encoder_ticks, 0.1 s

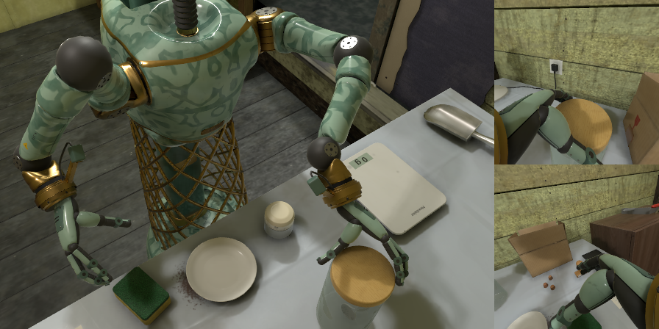R joints 145 8 -68 142 -74 83 97, 326 -309 858, 54 62 -58, 71 -70 -9, 81, tips 13 -10 103, 18 89 104, 3 90 105. L joints 106 12 66 79 47 51 -30, 581 -8 852, 48 -60 -64, -78 -63 0, 81, tips 13 23 95, 18 -100 97, 3 -103 96. Torso joints 515. Camera 739 -344 1505, -52 37 -77, 57 82 1
3694,2135,1272,3668,1208,2989,3147,81,13,-10,103,18,89,104,3,90,105,3259,2181,2795,2943,2582,2627,1706,81,13,23,95,18,-100,97,3,-103,96,515

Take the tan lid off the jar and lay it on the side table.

3694,2136,1272,3668,1208,2989,3147,81,13,-10,103,18,89,104,3,90,105,3260,2179,2795,2939,2585,2626,1702,81,13,21,97,18,-99,98,3,-102,97,515
